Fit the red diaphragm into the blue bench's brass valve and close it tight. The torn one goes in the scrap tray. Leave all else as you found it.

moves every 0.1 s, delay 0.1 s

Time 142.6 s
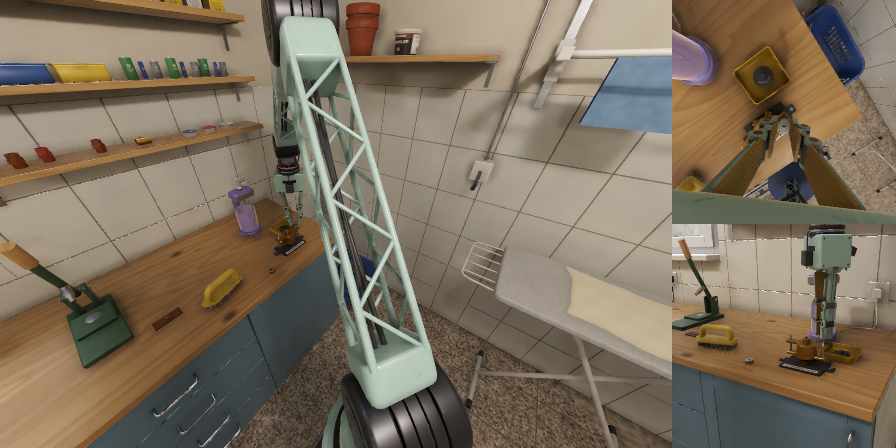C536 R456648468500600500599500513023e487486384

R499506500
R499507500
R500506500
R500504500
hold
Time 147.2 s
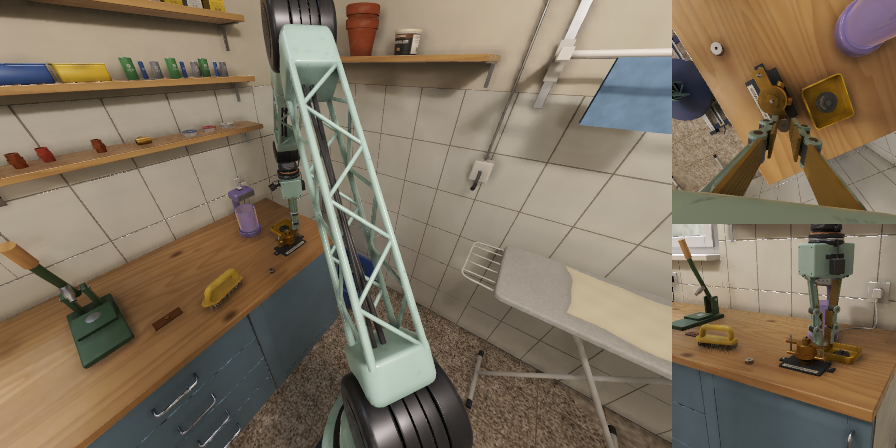C536 R456653469500600500478500598023e486489386

R500502500500540500500
R500502500500540500500
R500502500500540500500
R500502500500540501500
R500502500500538500500
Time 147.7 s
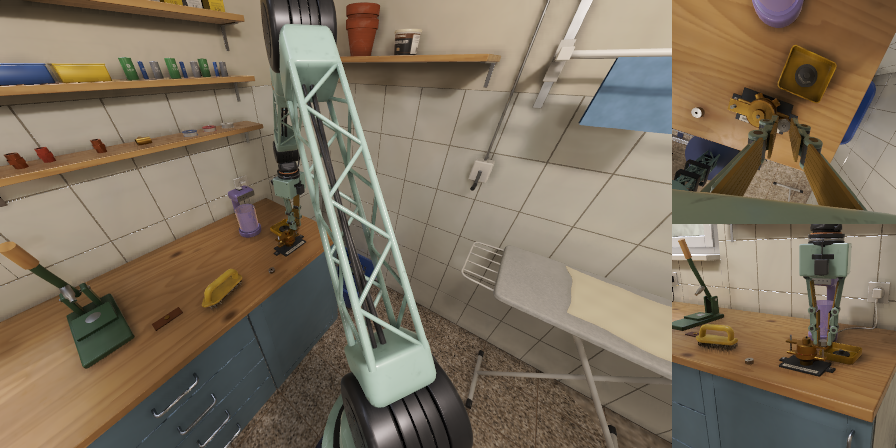C536 R456653469500600500551500586023e486489386

R500502500500534500500
R500502500500526500510
R500502500500514500500
hold
hold
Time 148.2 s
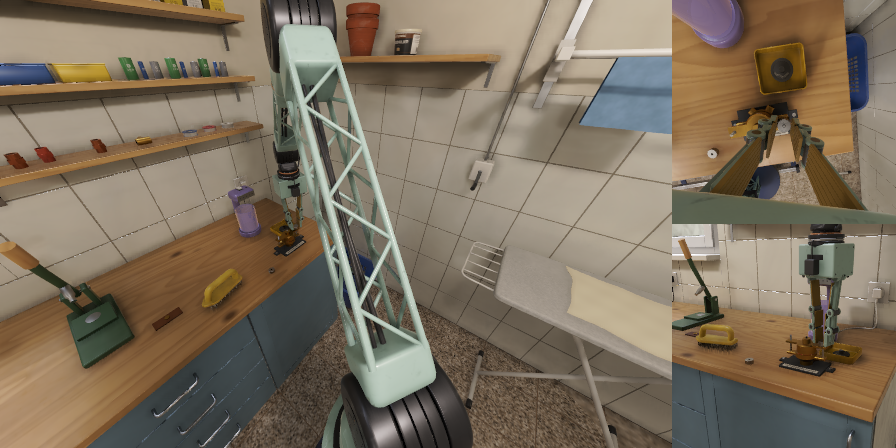C536 R456653468500600500584500554033e486489386

hold
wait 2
R500500500500488500500
R500500500500475500500
R500499500500466500500
R500499500500462500500
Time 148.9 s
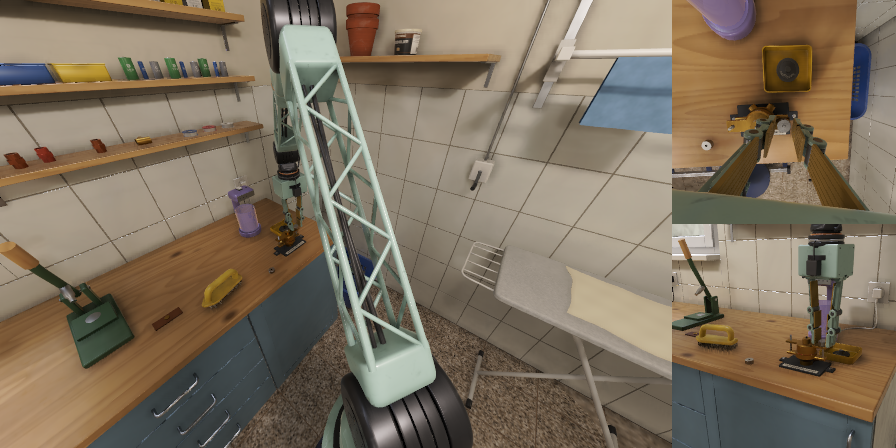C536 R456653469500600500573500569033e486489386

R500500500500461500500
R500500500500461500500
R500500500500461500500
R500499500500461500500
R500500500500461500500
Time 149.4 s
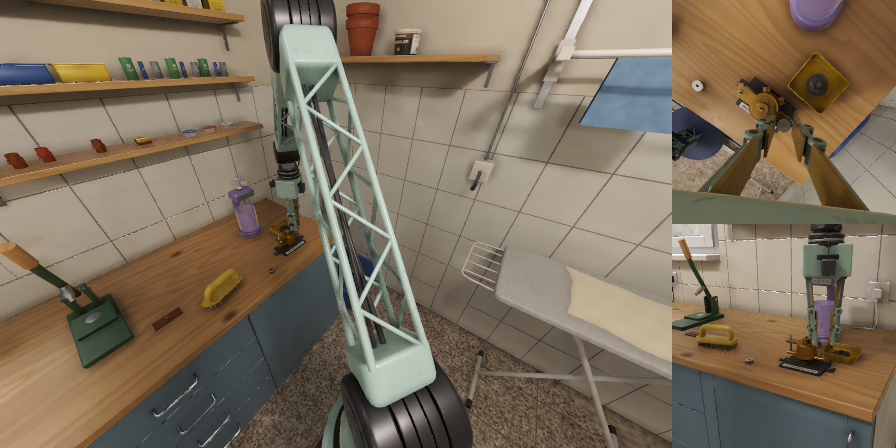C536 R456653469500600500508500600033e486489386

R500500500500461500500
R500500500500461500500
R500500500500460500500
R500500500500460500500
R500500500500461500500
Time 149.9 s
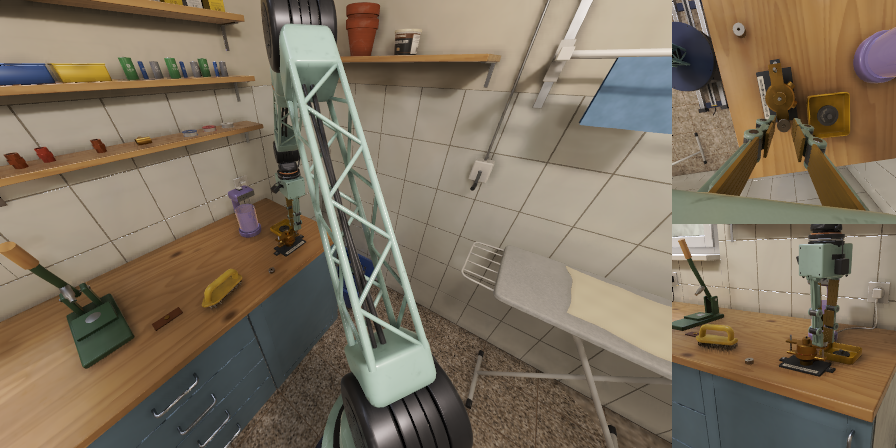C536 R456653468500600500437500578033e486489386

R500500500500461500500
R500500500500461500500
R500500500500461500500
R500500500500461500500
R500500500500461500500
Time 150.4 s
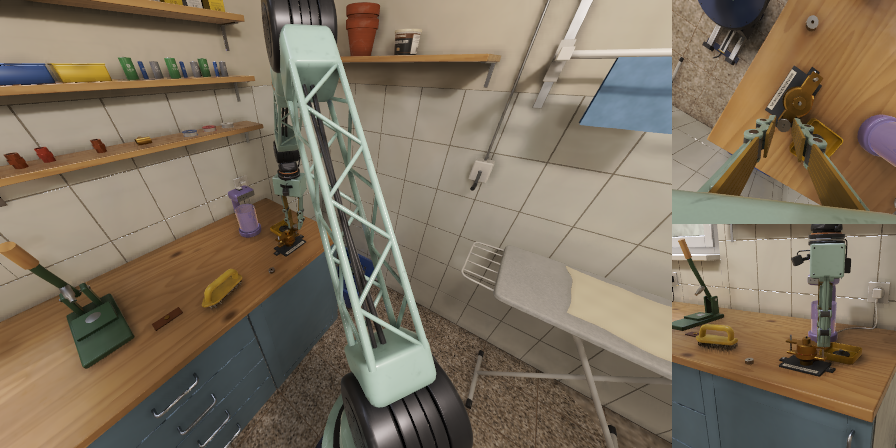C536 R456653468499600500402499521033e486489386

R500500500500461500500
R500500500500461500500
R500500500500461500500
R500500500500461500500
R500500500501460500500
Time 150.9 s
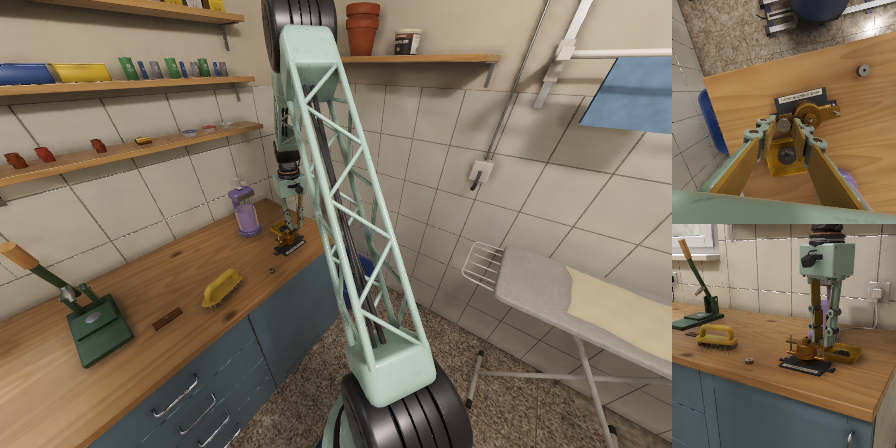C536 R456653468499600500418499443033e486489387

R500500500501460500500
R500500500500461500500
R500500500500461500500
R500500500500461500500
R500499500500461500500
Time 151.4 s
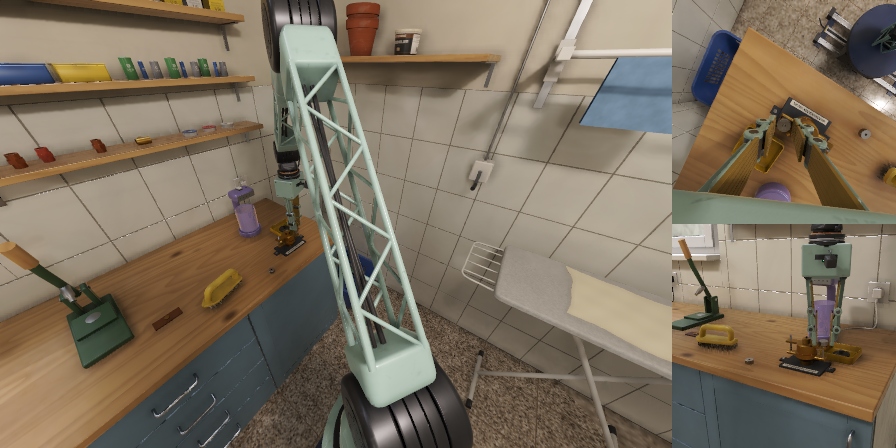C536 R456653468500600500480500402033e486489386

R500500500500461500500
R500500500500461500500
R500500500500461500500
R500500500500461500500
R500500500500461500500
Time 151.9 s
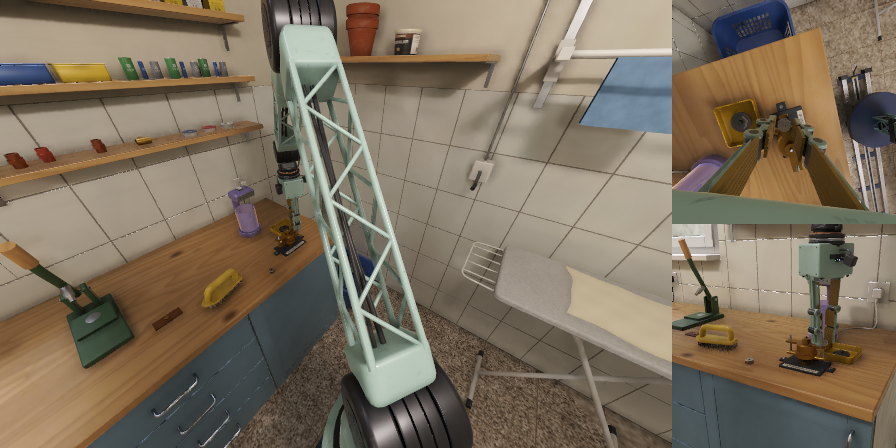C536 R456653468500600500545500411033e486489386

R500500500500461500500
R500500500500463500500
R500500500500469500500
R500500500500478500467
R500500500500488500500
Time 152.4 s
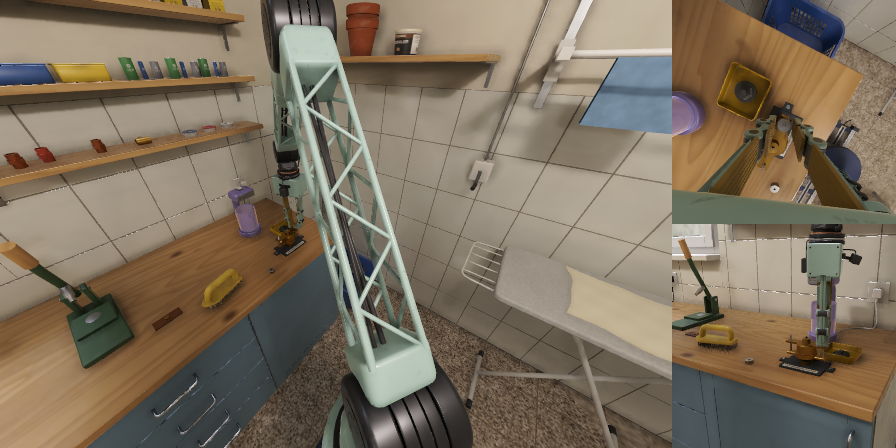C536 R456653469500600500595500468033e486489386

R500500500500495501500
hold
hold
hold
R500500500501500500500
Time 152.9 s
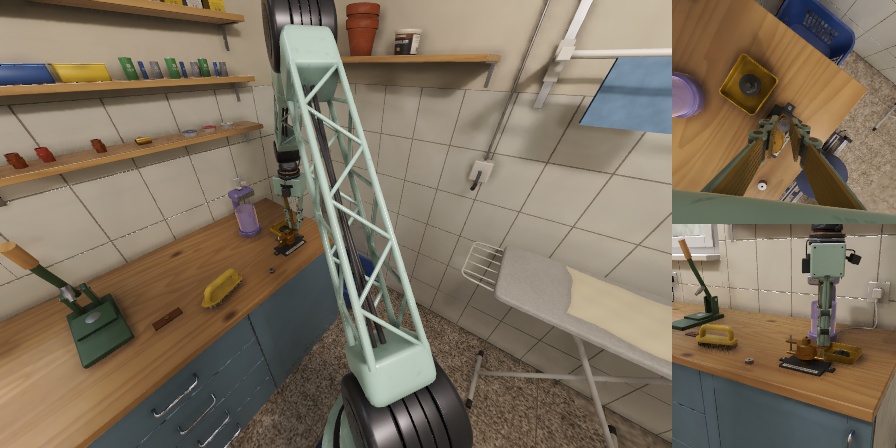C536 R456653468500600500598500479023e486489387

hold
hold
R500500501499512500500
R500500501500526500500
R500500500500534500500
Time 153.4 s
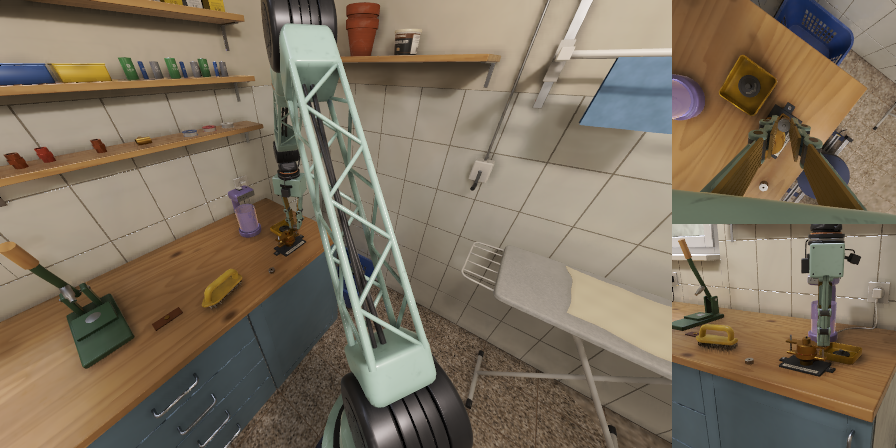C536 R456653468500600500596500473023e486489386

R500500500500537500500
R500500500500539500500
R500500500500540500500
R500500500500539500500
R500500500500539500500
